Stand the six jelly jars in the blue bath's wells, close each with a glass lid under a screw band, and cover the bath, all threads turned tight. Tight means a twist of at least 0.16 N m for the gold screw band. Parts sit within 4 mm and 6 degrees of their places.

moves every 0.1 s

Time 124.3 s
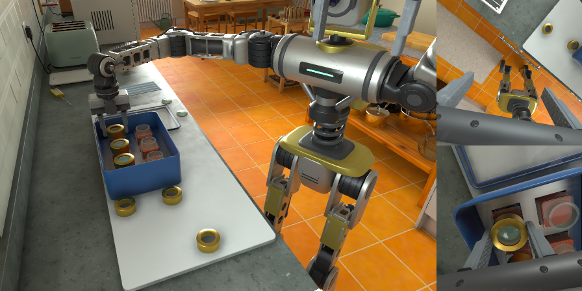C533 R420630470500600500597500525053e465576526 L553536374500600500425500567110e618507390

R500503500500556500500
R500503500500556500500
R500503500500556500500e500498501
R500503500500556500500
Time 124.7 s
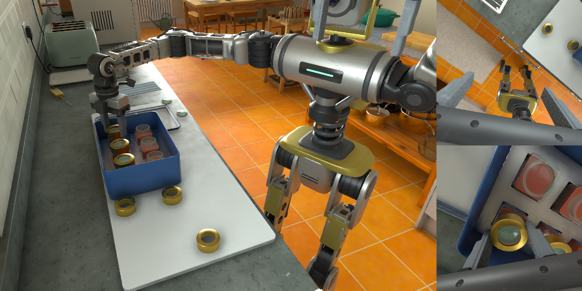C533 R420631470500600500585500448053e465576526 L553536374500600500425500567110e618507390

R500503500500556500500
R500503500500556500500
R500503500500556500500
R500503500500556500500
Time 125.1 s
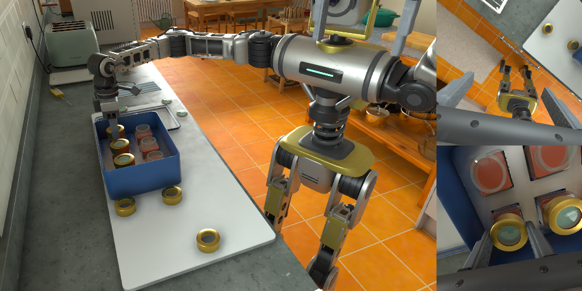C533 R420631470500600500521500402053e465576526 L553536374500600500425500567110e618507390

R500503500500556500500
R500503500500556500500
R500503500500556500500
R500503500500556500500e500498501
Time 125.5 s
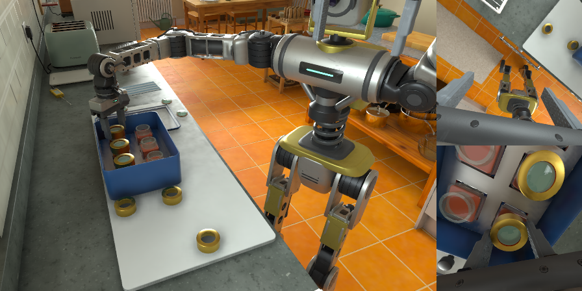C533 R420631470500600500444500417053e465577526 L553536374500600500425500567110e618507390

R500503500500556500500
R500503500500556500500
R500504500500556500500
R500504499500556500500
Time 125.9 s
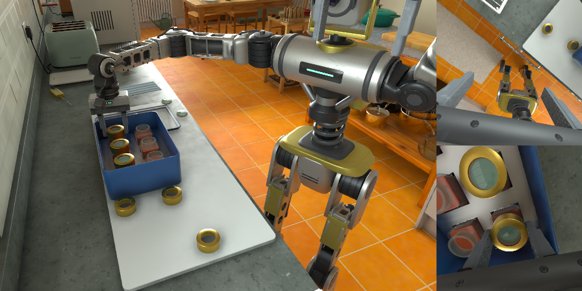C533 R420631470500600500401500484053e465577526 L553536374500600500425500567110e618507390

R500504499500552500500
R500503499500534500500
hold
hold
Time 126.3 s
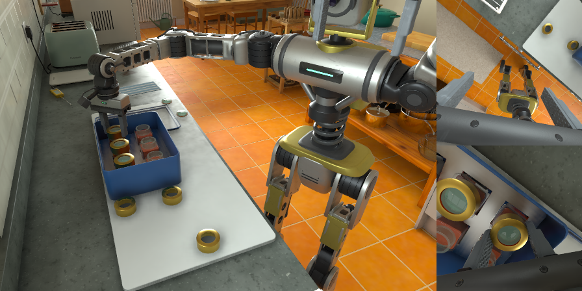C533 R420631470500600500405500533053e465577526 L553536374500600500425500567110e618507390

R500503500
R500500500
hold
hold
hold
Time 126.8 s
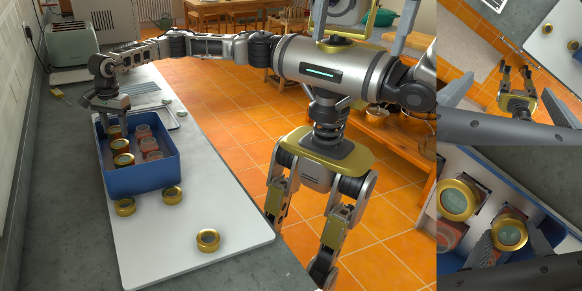C533 R420631470500600500406500533053e465577526 L553536374500600500425500567110e618507390

R500500500500500500510
hold
R500500500500499500500
R500501500500483500500
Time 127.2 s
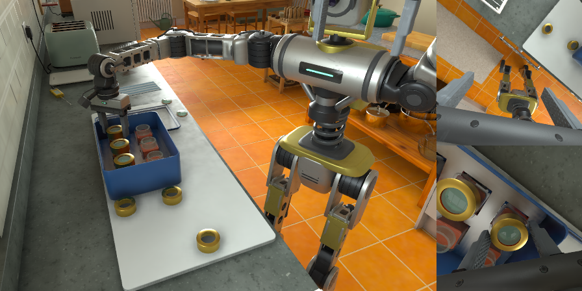C533 R420631470500600500405500530063e465577526 L553536374500600500425500567110e618507390

R500503500500462500500
R500503500500449500500
R500501500500446500500
R500499499500446500500
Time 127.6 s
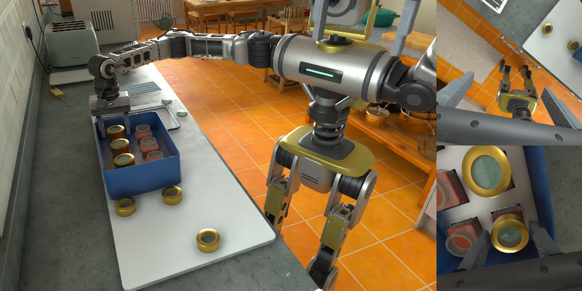C533 R420632470500600500405500468063e465577526 L553536374500600500425500567110e618507390

R500499500500447500500
R500500500500447500500
R500500500500446500500
R500500500500446500500
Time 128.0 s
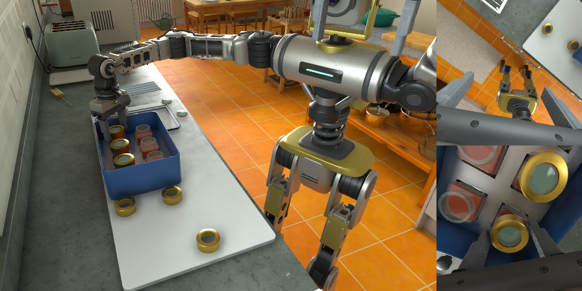C533 R420632470500600500455500411063e465578526 L553536374500600500425500567110e618507390

R500500500500446500500
R500500500500446500500e499495500
R500500500500446500500
R500499500500447500500
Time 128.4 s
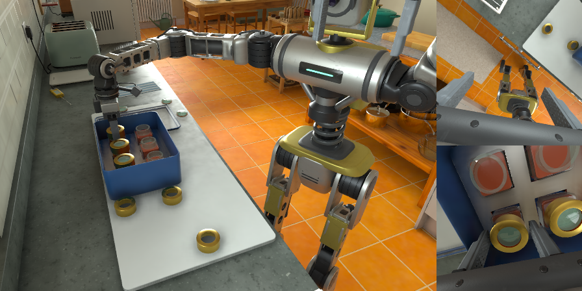C533 R420631470500600500532500405063e465576526 L553536374500600500425500567110e618507390

R500500500500446500500
R500500500500446500500
R500500500500446500500
R500500500500446500500
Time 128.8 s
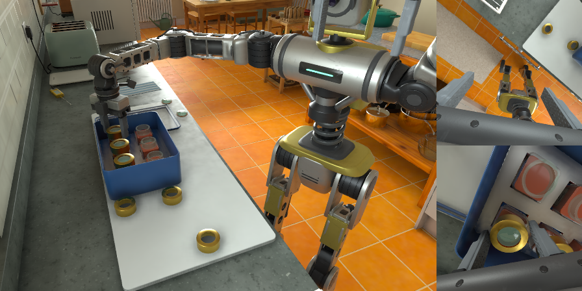C533 R420631470500600500593500464063e465577526 L553536374500600500425500567110e618507390

R500500500500446500500
R500500500500447500500
R500499500500447500500
R500499500500446500500
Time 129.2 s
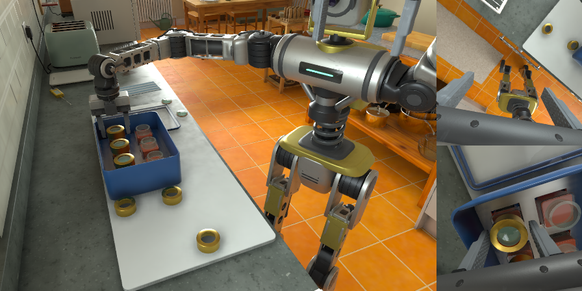C533 R420631470500600500592500540063e465577526 L553536374500600500425500567110e618507390

R500500500500446500500
R500500500500446500500
R500500500500448500500
R500500500500464500500
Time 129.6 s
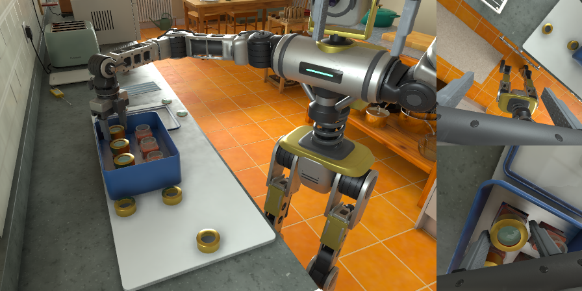C533 R420631470500600500539500592063e465577526 L553536374500600500425500567110e618507390

R500500500500484500500
hold
hold
R500500500500501500485
